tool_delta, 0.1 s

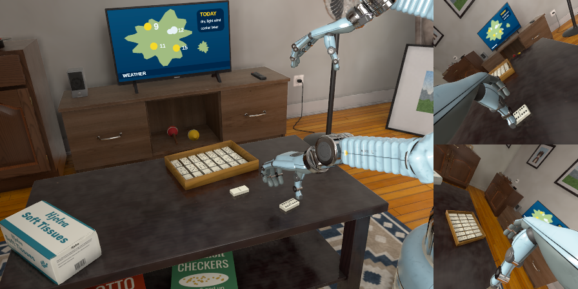R 295 243 1107, 0 100 0, -84 0 54, 108, tips 16 23 126, 25 155 127, 7 155 127, -11 156 122, -28 156 103. L 170 516 832, -1 100 1, 51 2 -86, 66, tips 16 -48 128, 25 -130 127, 6 -130 127, -11 -131 122, -28 -134 106. Camera 581, -2 41 91, 100 5 0

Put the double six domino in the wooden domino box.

R500500500 L500500500500500500501t500500500i500500500m500500500r500500500l500501500
